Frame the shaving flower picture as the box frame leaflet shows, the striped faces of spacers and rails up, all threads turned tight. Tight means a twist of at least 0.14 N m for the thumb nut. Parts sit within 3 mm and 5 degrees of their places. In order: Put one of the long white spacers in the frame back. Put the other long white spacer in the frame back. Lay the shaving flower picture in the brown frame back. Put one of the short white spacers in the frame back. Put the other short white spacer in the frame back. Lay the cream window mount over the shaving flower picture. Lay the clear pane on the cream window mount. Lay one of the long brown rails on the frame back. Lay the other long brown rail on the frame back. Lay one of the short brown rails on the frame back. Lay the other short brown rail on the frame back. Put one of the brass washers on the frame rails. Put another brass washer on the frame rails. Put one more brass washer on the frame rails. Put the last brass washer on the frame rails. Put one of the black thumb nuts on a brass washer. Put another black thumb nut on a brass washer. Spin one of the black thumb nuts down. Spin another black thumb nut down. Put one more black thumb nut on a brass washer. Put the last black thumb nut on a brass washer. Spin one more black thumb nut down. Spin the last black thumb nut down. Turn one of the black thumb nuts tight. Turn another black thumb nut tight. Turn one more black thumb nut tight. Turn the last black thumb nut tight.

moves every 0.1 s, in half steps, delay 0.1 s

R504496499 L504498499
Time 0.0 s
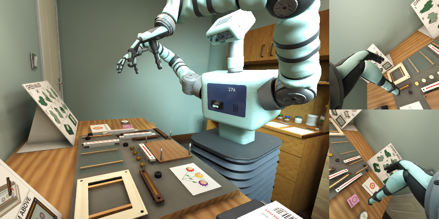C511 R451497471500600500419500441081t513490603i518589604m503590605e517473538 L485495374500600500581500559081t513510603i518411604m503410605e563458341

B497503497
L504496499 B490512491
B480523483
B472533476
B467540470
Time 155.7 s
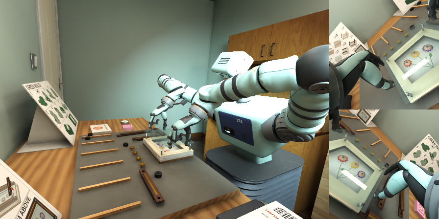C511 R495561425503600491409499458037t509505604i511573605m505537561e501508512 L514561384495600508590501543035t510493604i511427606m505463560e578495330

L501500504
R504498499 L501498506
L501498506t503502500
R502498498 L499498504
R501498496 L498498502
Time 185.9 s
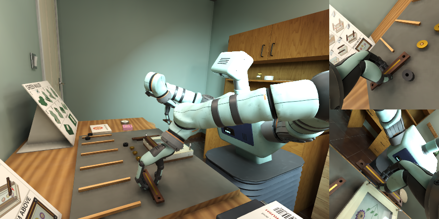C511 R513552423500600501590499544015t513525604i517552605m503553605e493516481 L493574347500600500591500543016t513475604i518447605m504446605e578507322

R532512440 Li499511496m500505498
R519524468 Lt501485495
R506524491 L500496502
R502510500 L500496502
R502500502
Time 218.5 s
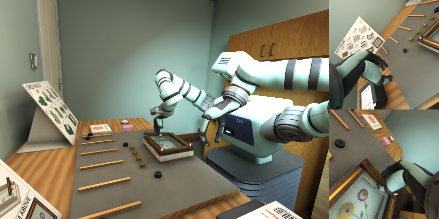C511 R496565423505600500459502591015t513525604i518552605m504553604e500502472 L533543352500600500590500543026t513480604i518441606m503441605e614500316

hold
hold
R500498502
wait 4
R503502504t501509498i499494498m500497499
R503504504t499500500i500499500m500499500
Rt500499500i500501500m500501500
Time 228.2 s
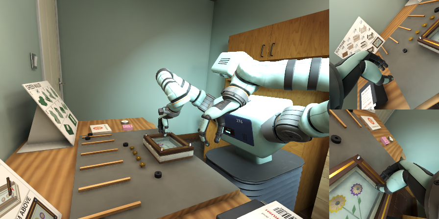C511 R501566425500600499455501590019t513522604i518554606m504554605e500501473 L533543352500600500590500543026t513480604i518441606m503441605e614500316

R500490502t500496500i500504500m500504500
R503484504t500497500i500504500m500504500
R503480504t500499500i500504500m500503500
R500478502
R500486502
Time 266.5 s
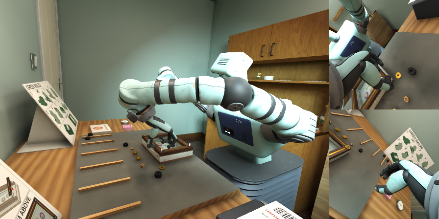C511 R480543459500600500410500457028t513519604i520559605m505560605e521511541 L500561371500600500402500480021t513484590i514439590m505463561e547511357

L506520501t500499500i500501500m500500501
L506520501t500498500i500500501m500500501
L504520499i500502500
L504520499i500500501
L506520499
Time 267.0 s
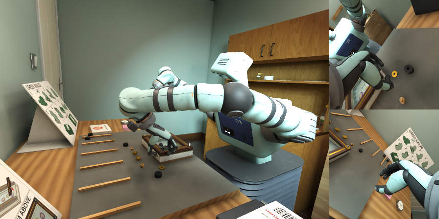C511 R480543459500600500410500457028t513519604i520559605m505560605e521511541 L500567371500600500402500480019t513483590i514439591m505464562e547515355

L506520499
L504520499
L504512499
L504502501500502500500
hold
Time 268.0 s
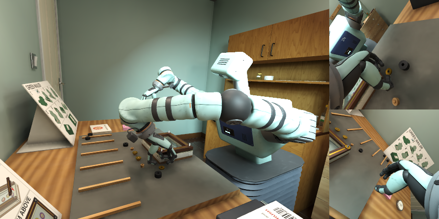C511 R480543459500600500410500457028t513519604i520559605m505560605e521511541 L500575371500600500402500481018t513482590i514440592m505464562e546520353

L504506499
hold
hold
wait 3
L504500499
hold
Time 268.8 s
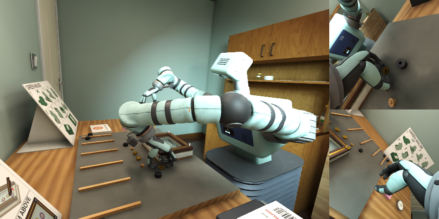C511 R480543459500600500410500457028t513519604i520559605m505560605e521511541 L500578371500600500402500481018t513482590i514440592m505464562e546521353

L506500501
L506500501
L504500499i500499500
L504500499
hold
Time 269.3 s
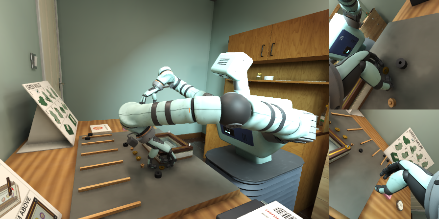C511 R480543459500600500410500457028t513519604i520559605m505560605e521511541 L500578371500600500402500481018t513482590i514440591m505464562e546522353

Li499498500
hold
Li499498501
Lt501498500i500501501
Lt501495500i500504501
L504500499
Li500505500
Lt500498500i500505500
hold
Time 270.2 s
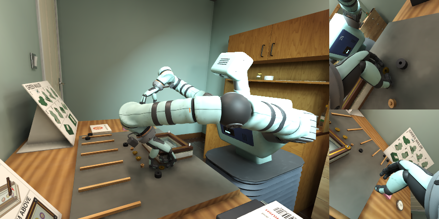C511 R481543459500600500410500457028t513519604i520559605m505560605e521511541 L501578371500600500402500481012t514478590i514443591m505464562e546522353

Lt500498500i500505500
L504498497t500498500
Lt500498500i500504500
Lt500497500i500505500
Lt500501500i500501500
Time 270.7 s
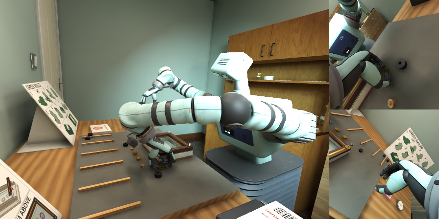C511 R480543459500600500410500457028t513519604i520559605m505560605e521511541 L500578371500600500402500481007t514475590i515447591m505464562e546522353

Lt500499499i500503499m500500498
Lt501498498i501503498m500500497
Lt501496499i501504499
L504500501m500500497
Lm500500497
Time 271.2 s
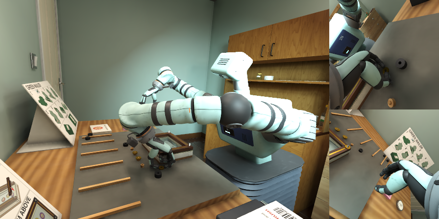C511 R480543459500600500410500457028t513519604i520559605m505560605e521511541 L500578371500600500402500481007t515475590i515448592m506464559e546522353

L504500499
Li500504498m500500497
hold
L504498499
L504496499m500499498
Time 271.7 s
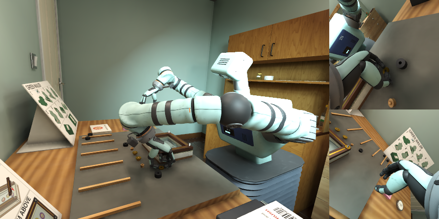C511 R480543459500600500410500457028t513519604i520559605m505560605e521511541 L500578371500600500402500481007t515475590i515448591m506463555e546522353

L504492499
L504486499
L504482499
hold
L506494501
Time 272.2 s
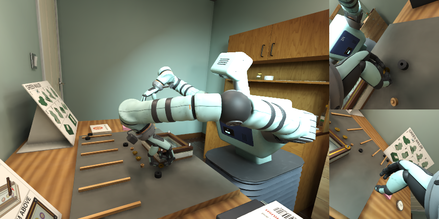C511 R480543459500600500410500457028t513519604i520559605m505560605e521511541 L500575371500600500402500481008t515475591i515448591m506462554e546520353

hold
hold
L504488499
L504478499
L506474499
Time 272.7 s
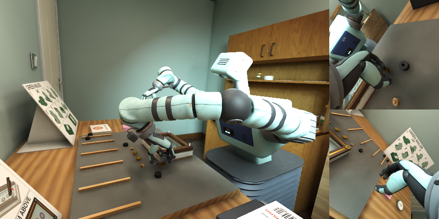C511 R480543459500600500410500457028t513519604i520559605m505560605e521511541 L500573371500600500402500481008t515475591i515448591m506462554e546518354

L506474499
L504474499
L504474501
L504472501
L504474499
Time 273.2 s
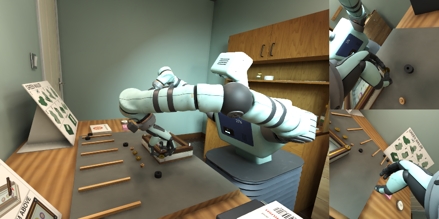C511 R480543459500600500410500457028t513519604i520559605m505560605e521511541 L500566371500600500402500481008t515475591i515448591m506462554e547514356

L505476503
L506478509
L507486515
L505494519
L504498522
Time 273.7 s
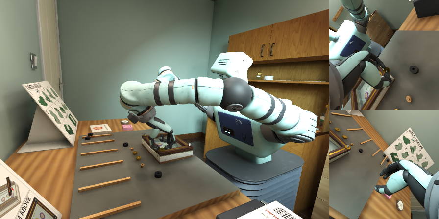C511 R480543459500600500410500457028t513519604i520559605m505560605e521511541 L500562374500600500402500481008t515475591i515448591m506462554e547512358

L504498522
L506498521
L506498521
hold
L505498503
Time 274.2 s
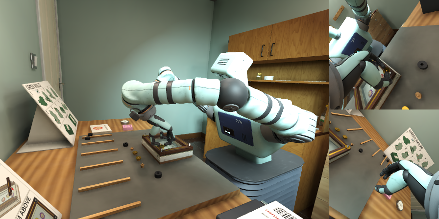C511 R480543459500600500410500457028t513519604i520559605m505560605e521511541 L500562380500600500402500481008t515475591i515448591m506462554e546512360

hold
hold
L506500499504500501500
L506500499507500503500
L506502499511500502500
L506504499513500502500
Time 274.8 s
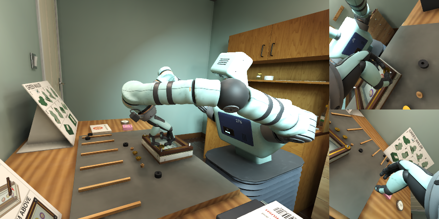C511 R480543459500600500410500457028t513519604i520559605m505560605e521511541 L500562380499600503402500481008t515475591i515448591m506462554e547513358

L506502499513500502500
L506502499511500502500
hold
hold
hold
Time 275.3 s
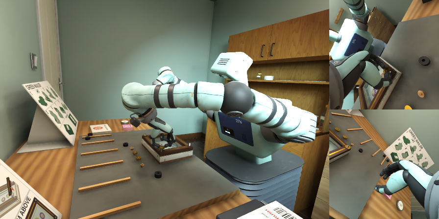C511 R480543459500600500410500457028t513519604i520559605m505560605e521511541 L500563380498599512402500481008t515475591i515448591m506462554e547514355

L504500501
L504502501
hold
L504500499
hold
hold
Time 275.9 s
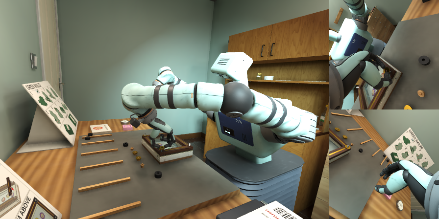C511 R480543459500600500410500457028t513519604i520559605m505560605e521511541 L500564380498599512402500481008t515475591i515449591m506462554e547515355

L506498501
hold
L506500499
hold
L506500499t499496498i500503499
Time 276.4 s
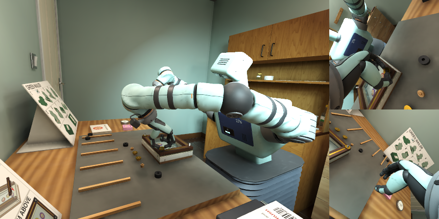C511 R480543459500600500410500457028t513519604i520559605m505560605e521511541 L500564380498599512402500481008t515476591i515449591m506462554e547515354

L504500499
hold
hold
L506500501i500502499
L506504501t500498498m500500501
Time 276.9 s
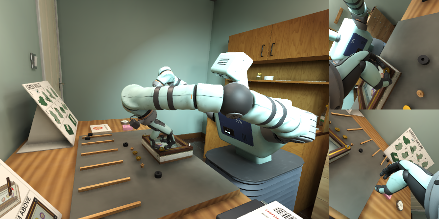C511 R480543459500600500410500457028t513519604i520559605m505560605e521511541 L500565380498599512402500481007t514475591i515448592m506462554e547515354

L506506499t500498499m500501502
L506504499i500501499
Lt500499500i500501500m500500499
Lt500501500i500499500
Lt500502500
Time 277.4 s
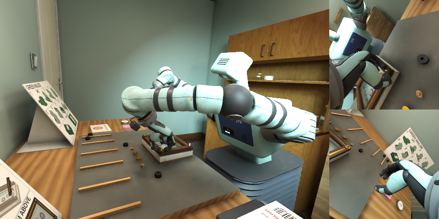C511 R480543459500600500410500457028t513519604i520559605m505560605e521511541 L500566380498599512402500481007t514475591i515448591m506463555e547516354

Lt500503500i500497500
Lt499504500i499495500m500500501
Lt500506500i499492500m500501505
L504490501t500504500m500501506
L504480501m500500506
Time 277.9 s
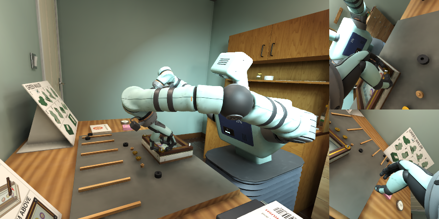C511 R480543459500600500410500457028t513519604i520559605m505560605e521511541 L500566380498599512402501481016t513481591i514442592m506463557e547516354

L506470499498500500500m500500504
L506462501494500499500
L504454501490500500500
L504448501487500498500m500500501
L505452503487500498500
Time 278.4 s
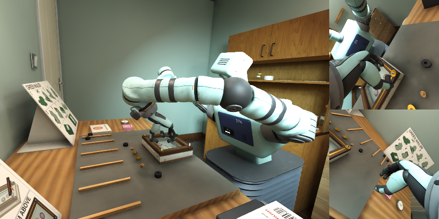C511 R480543459500600500410500457028t513519604i520559605m505560605e521511541 L500558380498600508402500481018t514482591i514439592m506464562e548510358

L505462503490500500500
L506478499
hold
hold
hold
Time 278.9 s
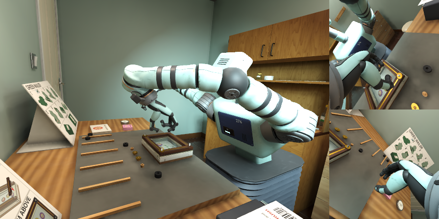C511 R480543459500600500410500457028t513519604i520559605m505560605e521511541 L500550381499600500402499481018t514482591i514439592m506464562e548505365

hold
hold
L508500501
hold
L508500499
hold
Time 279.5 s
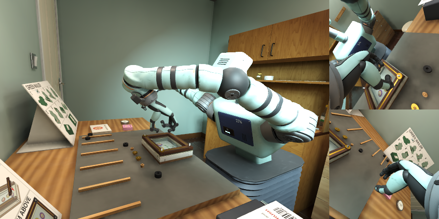C511 R480543459500600500410500457028t513519604i520559605m505560605e521511541 L500550380499600500402499481018t514482591i514439592m506464562e548505365

hold
hold
Rt500496501i499505501m500497498
Rt500488502i498514502m499486489
Rt500478501i496523500m499478474
Rt500475499i495523498m500480466
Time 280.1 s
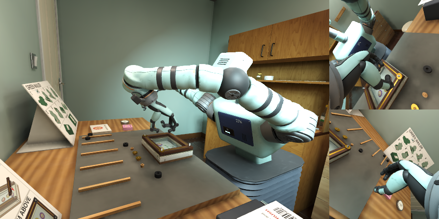C511 R480543459500600500410500457038t513509606i518573607m504546594e521511541 L501550380499600500402499481018t514482591i514439592m506464562e548505364

Rt500480497i495517496m501490472
Ri496508497m501498482
hold
Rm500500496
Rt500503501i499497501m500500498 L506500501500498500500
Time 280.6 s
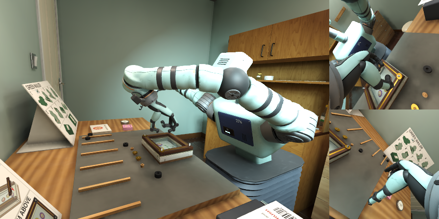C511 R480543459500600500410500457059t513489603i513585605m505537564e521511541 L501550380499600500402499481018t514482591i514439592m506464562e548505364

R503498491500502500500t500508501i500492496 L500504500500490500500
R502500486500504500500t500511498i500489491 L494508499500480500500
R501502482500506500500t500511493i500490488 L486516500500466500500
R501502482500506500500t500512487i500491488 L480524501500452500500e484544491
R502502475500508500500t500510488i501490493 L474530501500442500500
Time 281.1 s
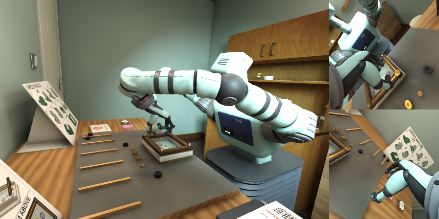C511 R480544456500600500408500461037t513504598i513571594m505537562e519509538 L496554381500600500410500456018t514482591i514439592m506464562e546511363

R501504469500510500500t500512492i501490497 L472530501500438500500
R500504464500510502500t501510496i501497499 L472532501500436500500
R499506462500512502500t500503499i500497500 L472532501500436502500
R501508457500514500500t501503500 L470530503500436502500
R500508453500514500500 L470530503500434502500
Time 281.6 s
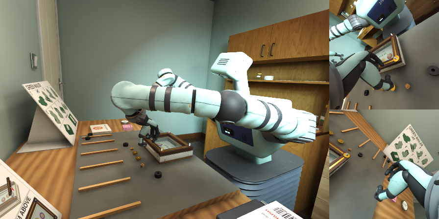C511 R479547446500600500404500472022t513515591i514562591m505537562e512503527 L487563381500600500451500413018t514482591i514439592m506464562e545522355

R499510449498516500500t500502500 L472530503500438500500
R499510447498516500500t500499500i500499500 L476526500500444500500
R497510450500516500500t500502499i501496499m500500498 L482518501500456502500
R498508452500516502500t500500499i500499500m500500499 L488512502500470502500
R500508455500514502500t500503499i500497499m500500499e485484438 L496504501500484502500
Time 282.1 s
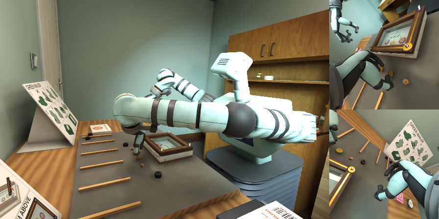C511 R478550433500600500401500486018t514517590i514559591m505537562e506499513 L480570382500600500494500400018t514482591i514439592m506464562e547527348

R499508460498514500500t500501501i499502501m500500501
R499506462498512500500
R500506464500510500500i500502501 L504498499
R499504472500510500500
R500502480498508502500 L504498501
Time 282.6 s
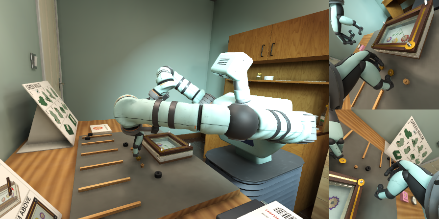C511 R477553422500600500400500499018t514518591i514561592m505537562e503496496 L479571382500600500498500400018t514482591i514439592m506464562e548528346

R501502482498506502500
R501502484500504500500
R502500489
R503496495500502500500
R502496502
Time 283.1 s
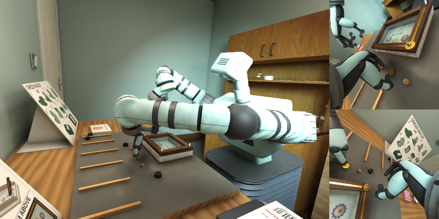C511 R477554418500600500400500503018t514518591i514561592m505537562e502496492 L479571382500600500498500400018t514482591i514439592m506464562e548528346

hold
hold
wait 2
L502496502
R500496502
hold
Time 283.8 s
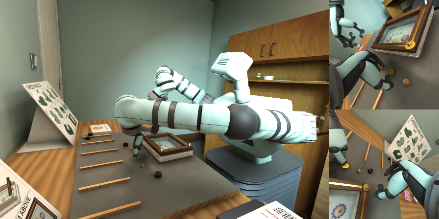C511 R477554418500600500400500503018t514518591i514561592m505537562e502496492 L479570382500600500498500400018t514482591i514439592m506464562e547528347

hold
hold
L504508499
L504518499
L504522501
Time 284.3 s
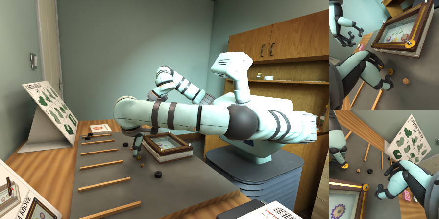C511 R476554419500600500400500503018t514518591i514561592m505537562e502496492 L479572382500600500498500400018t514482591i514439592m506464562e547528347

L504520501t500497500i500503500
L504510501t501495500i501505500
L504502501
Li501505500
Lt500498500i500505500
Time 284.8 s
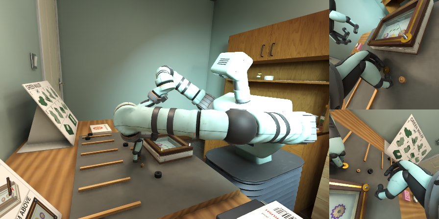C511 R476554418500600500400500503018t514518591i514561592m505537562e502496492 L479576382500600500498500400011t514478591i515444592m506464562e547531346

Lt500498500i500505500
Lt500498500i500505500
hold
Lt500499499i500502499
Lt500498498i501503498m500500497
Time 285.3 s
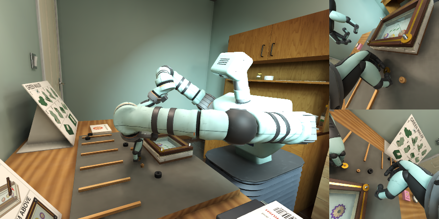C511 R476554419500600500400500503018t514518591i514561592m505537562e502496492 L479576382500600500498500400008t514476591i515449592m506464562e547530346

hold
Lt501496499i501504499
Lm500500497
Li500505498
Lm500500497
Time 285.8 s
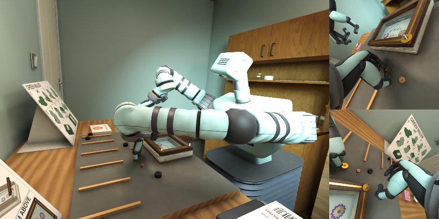C511 R476554419500600500400500503018t514518591i514561592m505537562e502496492 L479576382500600500498500400007t514476591i515449592m506464558e547530346

hold
hold
L504496499m500500498
L504494499
L504490499
R504496499 L506486499
